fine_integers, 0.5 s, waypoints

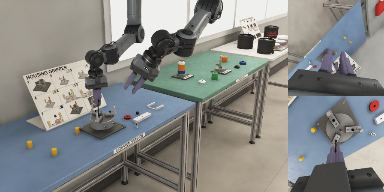R 422 -289 170, 0 0 -100, -71 70 1, 4. L 651 -19 346, 5 -57 -82, 32 -77 55, 22. Base. Camera 1638 402 727, -87 -33 -36, -35 94 -1
42206,-28944,17019,12142,-28955,-87,445,65061,-1859,34577,24979,4359,-717,2250,0,0,0

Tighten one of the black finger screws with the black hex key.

42208,-28852,17459,2195,-31334,-36,411,65021,-1817,34556,24982,4361,-716,2250,4,-1,-1
